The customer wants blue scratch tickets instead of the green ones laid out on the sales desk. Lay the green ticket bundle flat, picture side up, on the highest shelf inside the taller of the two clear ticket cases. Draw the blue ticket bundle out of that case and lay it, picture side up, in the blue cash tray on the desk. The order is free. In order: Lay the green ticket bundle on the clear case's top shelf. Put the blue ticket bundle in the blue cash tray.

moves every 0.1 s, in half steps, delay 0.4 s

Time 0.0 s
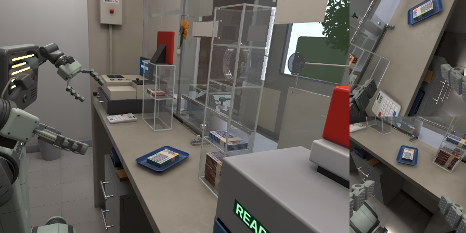C518 R440566386549554568580503441116e395599294 L415566520574567496459541419116e303571550

hold
R511502508500502500500
R527504520500506500500
R550508536500512500500
R569512549500518500500
R575514558500520500500e609464522
R574514558500520500500e654482543
R572514559500522500500e681498572
R572518566499526498500e682500598
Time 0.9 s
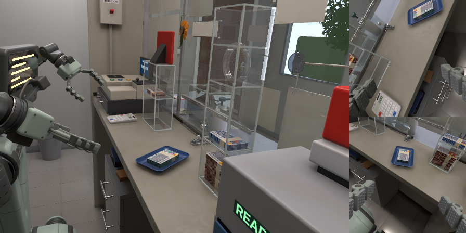C518 R450568393554555564575503434116e404593295 L415566520574567496459541419116e303571550

R574518574501530497500
R570520580499534498500
R562522581499538498500e606462623
R552522579499538498500e567438606
R544522575499538498500e546428593
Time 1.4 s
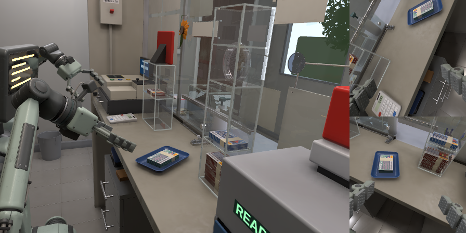C518 R470572410566556550559503419116e449591315 L415566520574567496459541419116e303571550

R533524571499538498500e535426599
R525524568499538498500e526428603
R517524565499538498500e516428605
R509524562499538498500e506428608
R499524560499536498500e492426605
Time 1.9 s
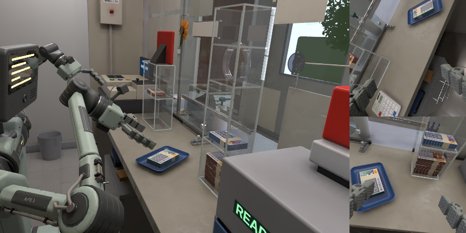C518 R484579432579556523527502404116e469575345 L415566520574567496459541419116e303571550

R494524558500536500500e476422606
R493524556498538501500e468426607
R493522556498538501500e462438608
R490522555500536500500e459454607
R489524556500534500500e459468605
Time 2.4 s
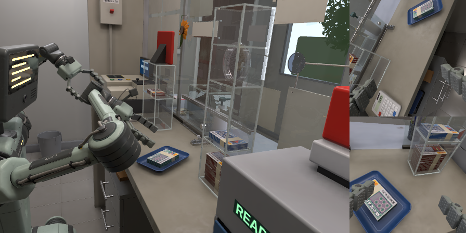C518 R486586449583556494491501400116e469555375 L415566520574567496459541419116e303571550

R489526556500534500500e454476605
R492532554500534500500e450486601
R496542548500532500500e453496593
R501550535500526500500e460504576
R506548517500514500500e474502543
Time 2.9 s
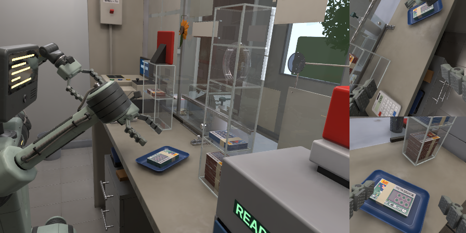C518 R484593464575556464457500410116e458544405 L415566520574567496459541419116e303571550

R508536503e485498516
R505518497503500501500e494494501
hold
hold
R506508495
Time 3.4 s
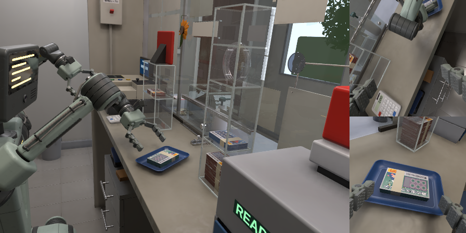C518 R485604472566555449439499421116e448544423 L415566520574567496459541419116e303571550

R514516491e498496496
R519520489e491490500
R516520488e496494497
R515520489
R513516490
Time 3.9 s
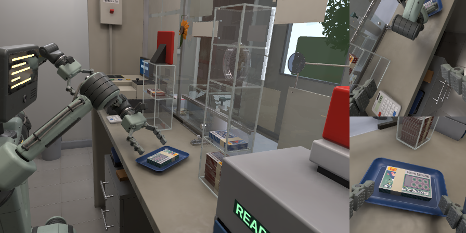C518 R486607471566556449439500421116e448543422 L415566520574567496459541419116e303571550

R508508494
hold
hold
R500500500500500500460
R500500500500500500460
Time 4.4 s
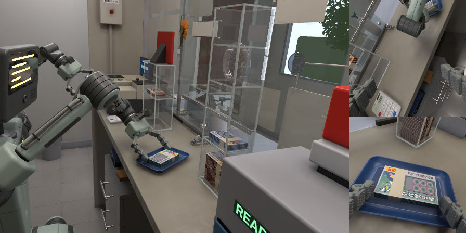C518 R490611468566556450439500421116e449543421 L415566520574567496459541419116e303571550

R500500500500500500460
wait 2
R500500500500500500460
R500500500500500500490
R500500500500500500490
R500498500500500500490
R500482500
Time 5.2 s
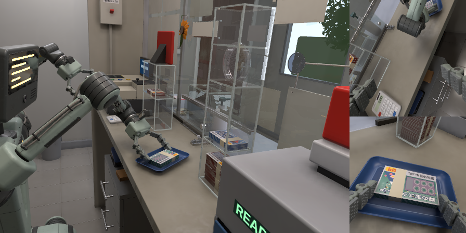C518 R490611468566556450439500421109e449543421 L415566520574567496459541419116e303571550

R502460499
R502438495500496500500
R504420485499492498500
R508414474499488498500
R512412464500482500500
R513414457500476500500
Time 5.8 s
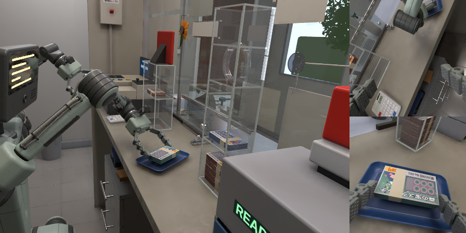C518 R490603468566556450440500420109e447540418 L415566520574567496459541419116e303571550

R515414451500474500500
R517414450500474500500
R517416450500476500500e484474399
R517416450499474498500e481482403
R517414450499474498500
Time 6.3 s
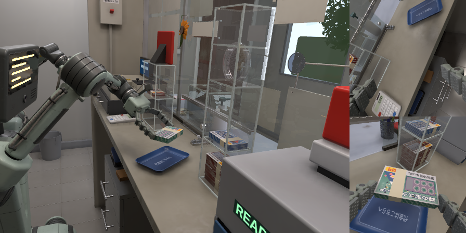C518 R493579457575556465457500410109e444528396 L415566520574567496459541419116e303571551

R516414449500474500500
R515414451500474500500
R515416451499474498500
R515416451499474498500
R517414450500474500500
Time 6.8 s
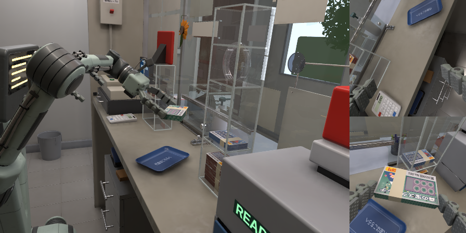C518 R498556443582556485481500402109e441525368 L415566520574567496459541419116e303571551

R516414449500474500500e506530442
R514416449499474498500
R517416450499474498500
R515414451502474499500
R516416453502474499500e509518482
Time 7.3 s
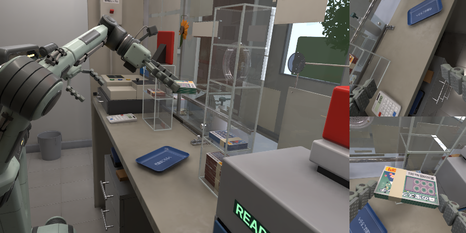C518 R501532430583556506507500400109e440531348 L415566520574567496459541419116e303571550

R518420458499476498500e512512497
R522428468499480498500
R521444484499488498500
R518466496501494497500
R514486502
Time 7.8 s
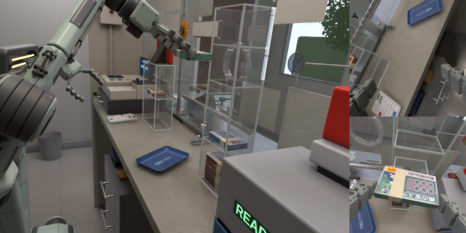C518 R506510416578556527532500405109e441535342 L415566519574567496459541419116e303571550

hold
R500498500
hold
R501500502
R515502508
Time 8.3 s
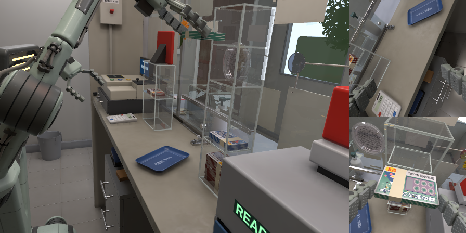C518 R510501414577556532538500408109e441533346 L415566520574567496459541419116e303571550

R533502513
R544504519
R550504521
R550502521
R546504518
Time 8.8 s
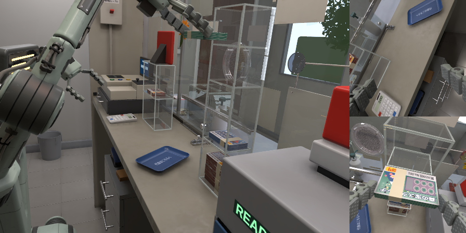C518 R513501416577556532538500408109e443533348 L415566520574567496459541419116e303571550

R538506515
R527508512
R511506506
R503502501
hold
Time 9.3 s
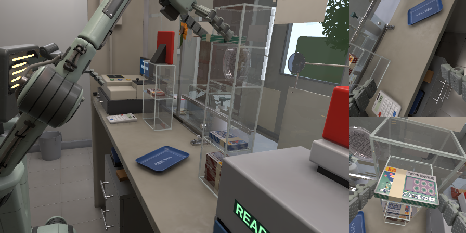C518 R526503421577556532538500408109e447533356 L415566520574567496459541419116e303571550

hold
R500500500500498500510
hold
hold
hold
R497500499
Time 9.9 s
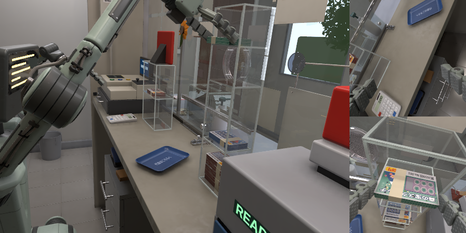C518 R528504422577555532538500408109e448533357 L415566520574567496459541419116e303571550

R481496491501500497500
R464492484504500494500
R458490482503502492500
R464492484502500495500
R481496491501500497500e488500479
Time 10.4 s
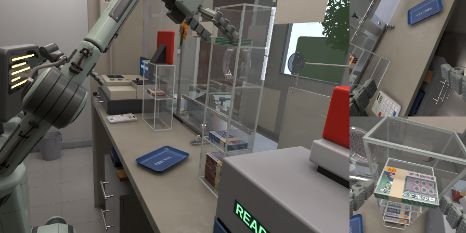C518 R527504421577555532539500408116e447534355 L415566520574567496459541419116e303571550

R494498496
hold
hold
R501500502500500500460
R500500500500500500460
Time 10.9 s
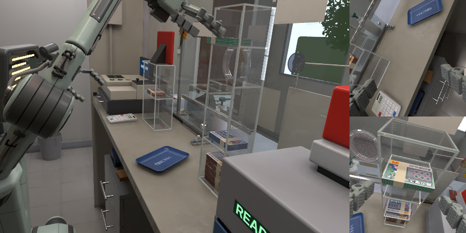C518 R519502418580550533538500408116e444535347 L415566520574567496459541419116e303571551

R500500500500500500460
hold
R500500500500500500460
R500500500500500500460
R500500500500500500464
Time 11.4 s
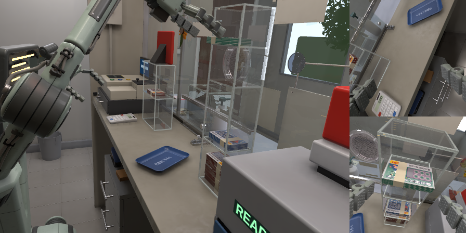C518 R519502418580550533538500408110e444534348 L415566520574567496459541419116e303571551

hold
hold
hold
R508500503
R519500509
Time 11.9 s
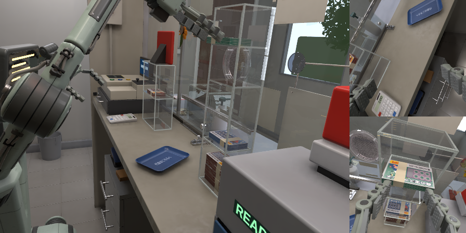C518 R519502418580550533538500408054e444534348 L415566520574567496459541419116e303571551

R530500512
R534500515
R534502515
R531502514
R524500509
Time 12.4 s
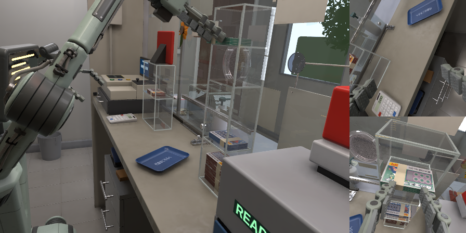C518 R523501419580550533538500408048e445534350 L415566520574567496459541419116e303571550

hold
hold
hold
R500500500
R497500499
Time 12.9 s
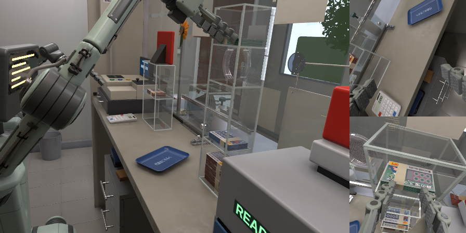C518 R529502422580550533538500408048e447534355 L415566520574567496459541419116e303571550

R481500491
R462502485
R445516477
R442538474501500497500
R462570480
R488596492503498496500e502552433
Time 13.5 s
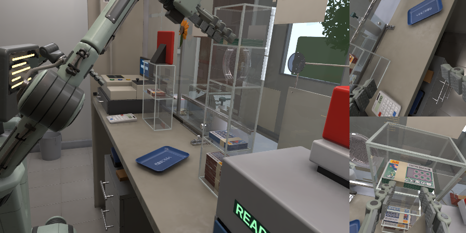C518 R525502420580550533538500408048e446534352 L415566520574567496459541419116e303571551

R503608501503498496500
R500608500501500497500
R499606498501500497500
R500606500503498496500
R503606501503498496500e497552460
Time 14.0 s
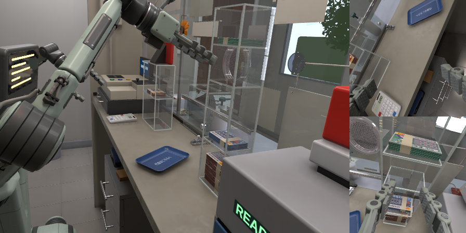C518 R517519417582546534538500408048e445543336 L415566520574567496459541419116e303571551

R503604501501500497500
R503598501501500497500
R508590503501500497500
R516566506
R519538509
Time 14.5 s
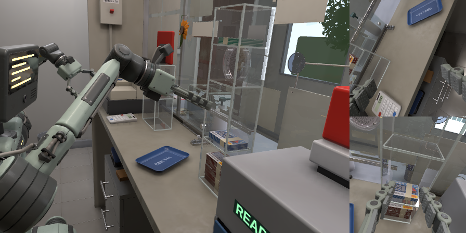C518 R517550417584541535538500408048e446562322 L415566520574567496459541419116e303571551

R512516508500500500500
hold
R500500500
hold
R503500501
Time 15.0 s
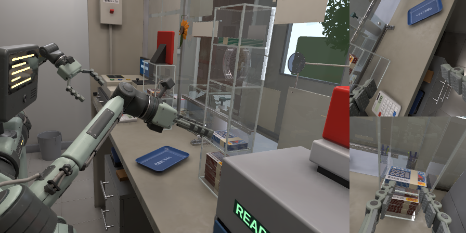C518 R521566419585539535538500408048e447569319 L415566520574567496459541419116e303571550

R519500507
R539502517e514486520
R557504527e520480528
R567504531500498500500e525482535
R569506530
R561510527
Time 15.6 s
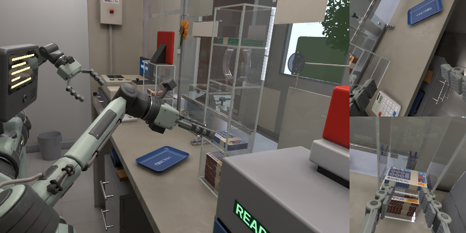C518 R523566420585539535538500408048e449567322 L415566520574567496459541419116e303571550

R537516518
R511520506
R489514494
R477508489
R471508485
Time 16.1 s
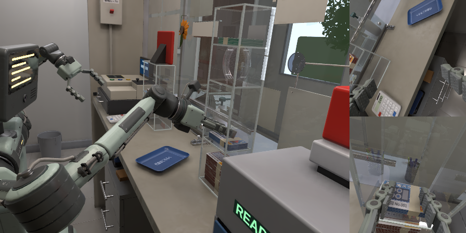C518 R540568427585540536539500408048e455564330 L415566520574567496459541419116e303571551

R469508486
R469508486
R475506489e487500486
R486496493
R491486495
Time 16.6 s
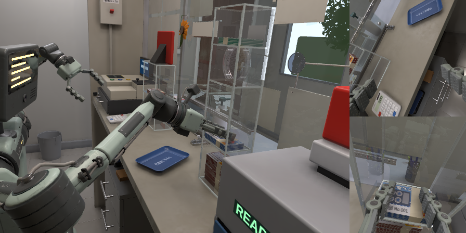C518 R536569425585538536539500408049e453567326 L415566520574567496459541419116e303571551

R481480493497500504500
R467486487496500506500
R467492487497500508500
R475498489
R489502494499500503500
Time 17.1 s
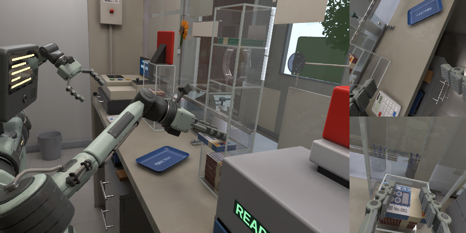C518 R531568423585539536539500408048e451566324 L415566520574567496459541419116e303571550

R496500497
hold
hold
R500502500498500505540
R498504501495500509540
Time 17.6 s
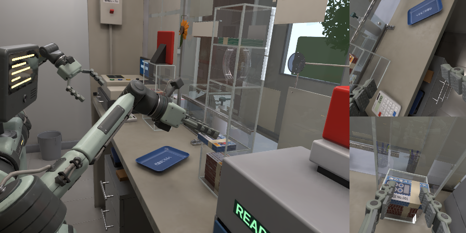C518 R524566420583544535539500408048e449566322 L415566520574567496459541419116e303571550

R498504501496500511540
R497504499496500511540
R499504498495500509540
R497504499495500509540
R499502498498500505536
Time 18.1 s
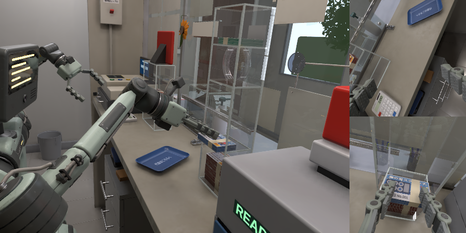C518 R524567421581548534539500408051e450565324 L415566520574567496459541419116e303571550

R500500500
hold
hold
R505510502e499496503
R511518504
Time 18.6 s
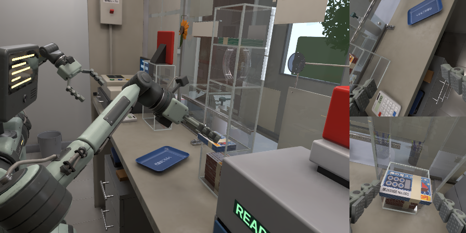C518 R524568420577555533539500408113e450564325 L415566520574567496459541419116e303571550

R513522505
R513526505
R511522504
R508518503
R505510502
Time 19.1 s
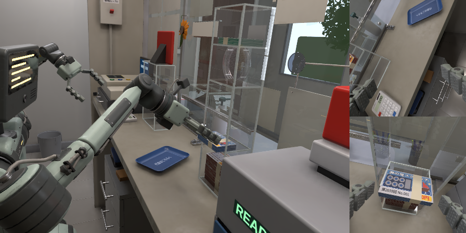C518 R525569421577555533539500408116e450563325 L415566520574567496459541419116e303571550

hold
hold
R499500498500502500460
R500500500500502500460
R500500500500500500460
